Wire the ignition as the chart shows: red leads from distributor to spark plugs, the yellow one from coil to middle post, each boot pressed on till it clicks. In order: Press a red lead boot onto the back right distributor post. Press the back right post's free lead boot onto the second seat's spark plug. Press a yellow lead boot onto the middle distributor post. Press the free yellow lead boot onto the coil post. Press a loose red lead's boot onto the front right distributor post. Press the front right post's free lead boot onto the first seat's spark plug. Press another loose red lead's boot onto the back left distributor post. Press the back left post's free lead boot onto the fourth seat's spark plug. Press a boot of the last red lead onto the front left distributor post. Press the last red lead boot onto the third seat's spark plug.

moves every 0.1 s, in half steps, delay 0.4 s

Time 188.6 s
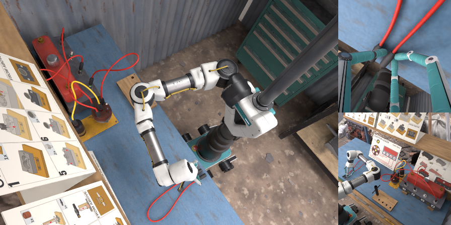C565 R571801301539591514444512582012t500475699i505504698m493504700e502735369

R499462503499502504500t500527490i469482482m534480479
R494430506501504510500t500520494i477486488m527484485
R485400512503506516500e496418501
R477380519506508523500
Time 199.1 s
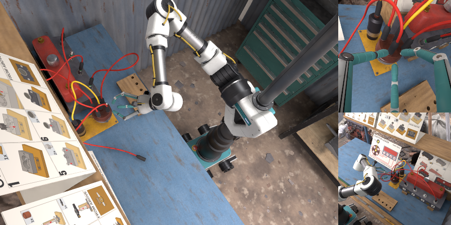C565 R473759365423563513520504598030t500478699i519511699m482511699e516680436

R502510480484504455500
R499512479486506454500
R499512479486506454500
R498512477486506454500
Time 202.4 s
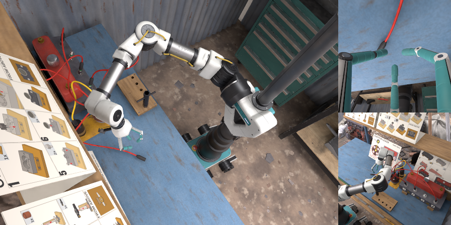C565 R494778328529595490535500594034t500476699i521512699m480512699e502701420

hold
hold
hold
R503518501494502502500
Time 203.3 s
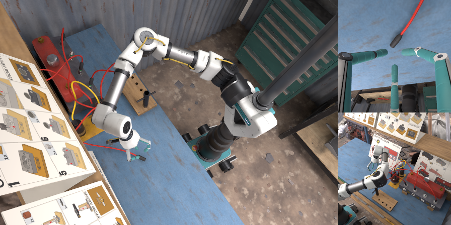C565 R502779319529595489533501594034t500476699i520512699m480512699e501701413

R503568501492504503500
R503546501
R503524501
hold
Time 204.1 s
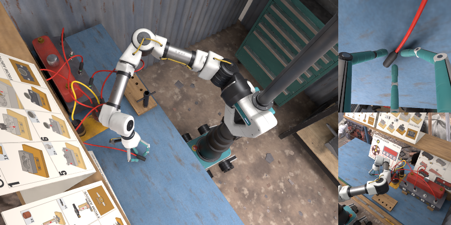C565 R501800319525594477538512592032t500476699i518511698m480512699e500711421

Rt500505500i500499502m504497500
hold
Rt500505500i499499502m504497500
Rt500505500i499499502m504498500
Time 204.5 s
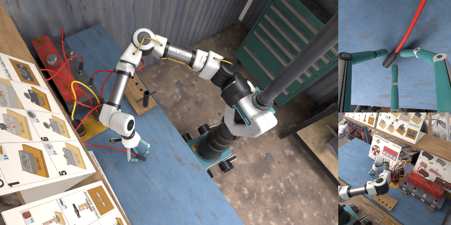C565 R501800320525594477538513591032t500476699i517510698m480512699e500711421

Rt500505500m504498500
Rt500501499i502501501m501499499
Rt500512496i488492496m515490494
Rt500524490i474484488m530482486
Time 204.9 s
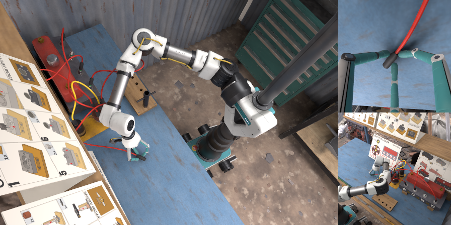C565 R501800320525594477538512592022t500482699i513508698m484509700e500711421

R504502499t500532485i464478480m537477479
Rt500533485i469478481m528478483
R504488501497500499500i474477484m523476485
R503466503494502496500t500530488i475476484
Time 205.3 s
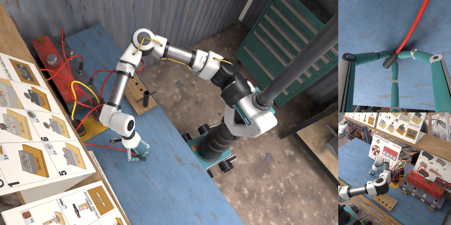C565 R501801319525594477538512592015t500484699i510507698m489508698e500711421

R503434508487506494500t500527489i479477486m519477487
R500400513482508491500t500521493i487481492m511480493e519490561
R500376517475510490500m510480493e526488575
R500366519472512487500t500525491i488481492e531494582
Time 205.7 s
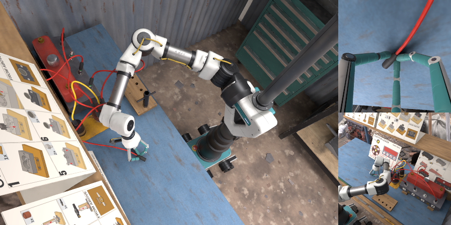C565 R502800319526594476538513591009t500485698i504507696m495508697e500711421

R501362521467514484500t500530488i485480490m514480490e535504587
R500366525464516481500t500533486i482478488m518478488e537512589
R497366527461516480500t500536484i479476485m521475486e541516587
R497370529459518480500t500534485i479475485
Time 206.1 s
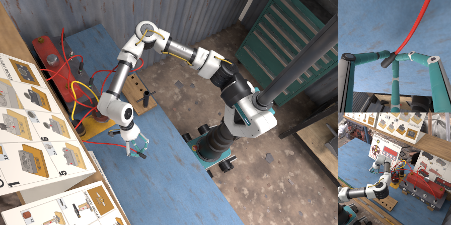C565 R501787320528590467543519588009t500483699i504506696m494506697e503710430

R496376531459518480500t500533486i480475485m520475486
R493382534459518480500
R490388537457518479500
R487394541457518479500i482475486m518475487
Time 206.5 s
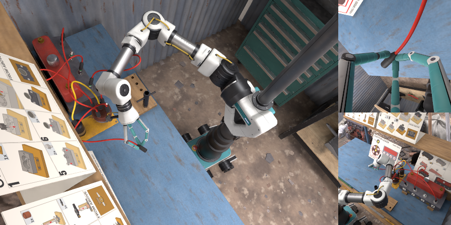C565 R501761323533577445554533578008t500483699i504505696m494506697e509710445

R483402542457518479500
R482406545457518479500
R479412548457518479500t500534485i483474486m517474487
R477416550457520479500t500531487i487476489m512476490
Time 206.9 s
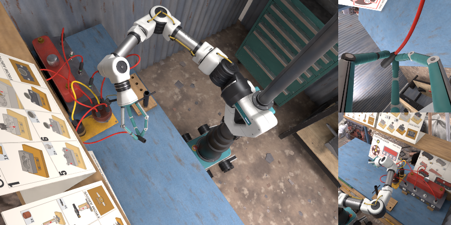C565 R499741328534557425566543562008t500483699i504505696m494506697e517714457

R474420554459520480500t500533486i486475488m514475489
R471424555459520480500t500526490i494480493m505481494
R469426557459520479500i495481494
R466432559459522479500m505482495
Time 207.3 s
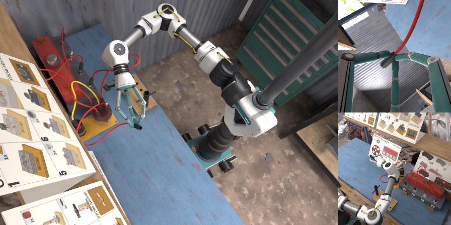C565 R496724335530533411577547544008t500483699i504505696m494505697e525720468

R463434564460524478500t500530489
R460438567462526477500t500531488
R457442570464526475500e557516535
R451448572465528474500t500529488e555516529
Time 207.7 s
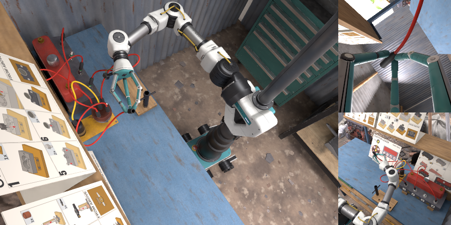C565 R490710343522508403586545523009t500481699i505504696m493504697e534723476

R448454575469528473500e554518528
R445456579471530472500e554516526
R446462581472530469500e553516524
R446466581472530469500e552518522
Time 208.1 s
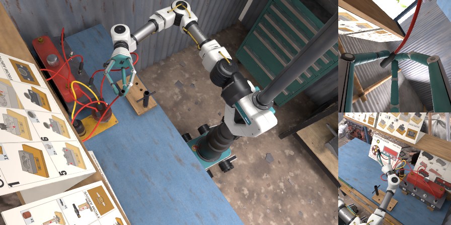C565 R481698355507485401593536502009t500482699i505504696m493505697e544726482

R445472579474528469500
R447478578475528466500
R448484575477526464500
R453488572476524462500
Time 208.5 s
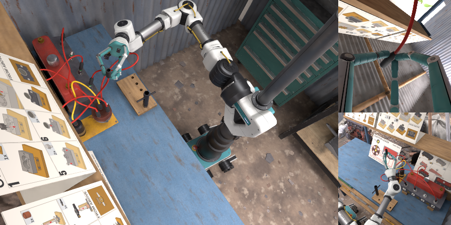C565 R470690368487470406596519481009t500482699i505504696m493505697e553728487

R456494566476522462500
R460498561475520460500
R463504558475516460500
R468508554473514459500
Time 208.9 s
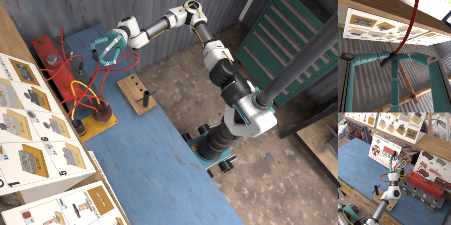C565 R459687382467461414594496465009t500482699i505504696m493505697e560731490

R477510542477510466500
R487504524
R496502508
R500498500499502496500
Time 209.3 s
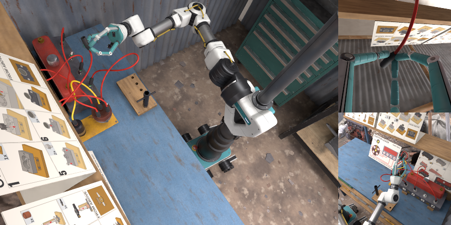C565 R451687393449460424586470458009t500482698i505504696m493505697e566734492

hold
hold
hold
hold
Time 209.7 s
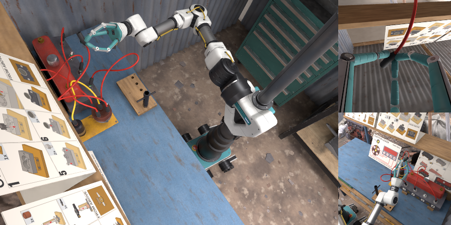C565 R447688398442460429580457459009t500482698i505504696m493505697e568738492

hold
hold
R505496496
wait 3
R494502513491504486500e506522498
R487508528484506474500e508554493
R484512533481506469500
R487514528481504471500
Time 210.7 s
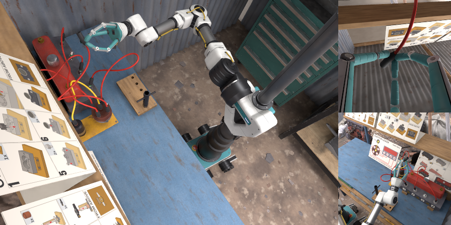C565 R447688398441460429580456458009t500482698i505504696m493505697e568738492

R490512519483504474500
R488512519482504472500
R485514524478506467500t501530488m504482495e484574467
R481518530475506464500e495544480
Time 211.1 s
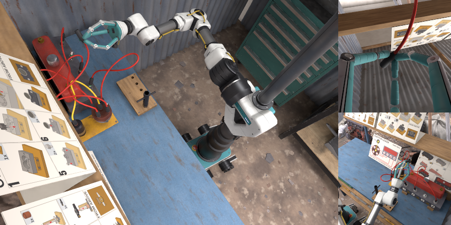C565 R445689402435463434573445460009t500482698i505504696m493505697e569746491

R481520536472506461500e503522490
R482522538470504462500e508504499
R482524538470504462500e513496506
R482528538468502463500e515486512
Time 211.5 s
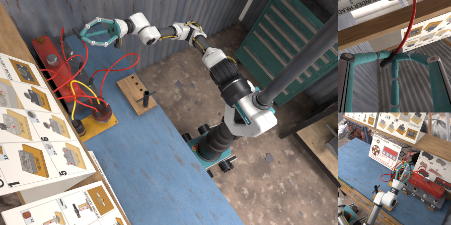C565 R441693407428467439562430465009t500482698i505504696m493505697e566762485

R483530536468502463500e518480515
R485532535466502463500e520476516
R487534534464500464500e520474516
R487534534465500466500e520478514
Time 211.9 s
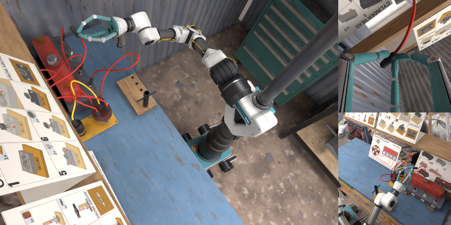C565 R437697414420474446544413477009t500482698i505504696m493505697e566765483

R486536532463500466500e514484510
R486536532463500466500e513494506
R488540532463500466500e511502502
R488540532461498467500e509504501
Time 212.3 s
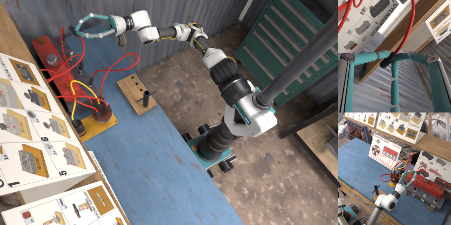C565 R434704421415482451524403494009t500482698i505504696m493505697e569762485

R488540532462498469500
R487538530462498469500
R489536529462498469500
R488536527462498469500e503498501
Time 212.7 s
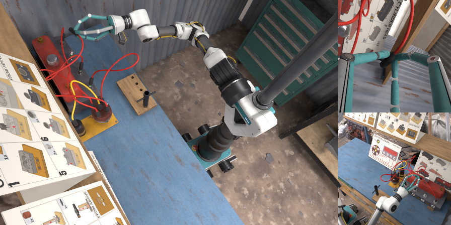C565 R431710426412488453507401513009t500482698i505504696m493505697e571761486

R488536525462498469500e500498500
R488534525460496470500e500500500
R489532523460496470500
R491530522460496472500
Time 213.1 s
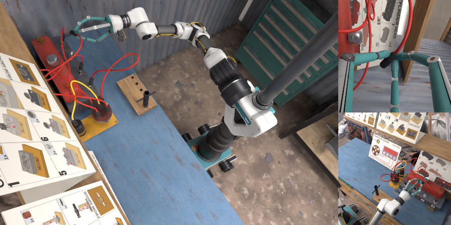C565 R428718432411495455487408537009t500482698i505504696m493505697e572762487

R490528520460496472500
R490530519458494472500
R490530519458494472500e498480507
R489530517457494475500
